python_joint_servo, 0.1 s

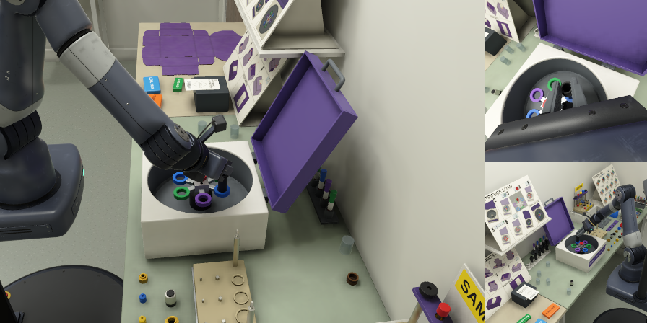R joints 31 32 101 64 53 62, 516 -89 170, 54 51 -67, 69 -73 0, 20. Torso joints 494. Base. Camera 400 -862 792, 16 78 -61, 99 -16 6
arm.servo_j([0.543, 0.561, 1.766, 1.110, 0.923, 1.079])
arm.gripper.move(0.020)
torso.move(0.494)
base.move(0.000, 0.000, 0.000)

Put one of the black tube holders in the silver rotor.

arm.servo_j([0.544, 0.598, 1.778, 1.145, 0.902, 1.020])
arm.gripper.move(0.014)
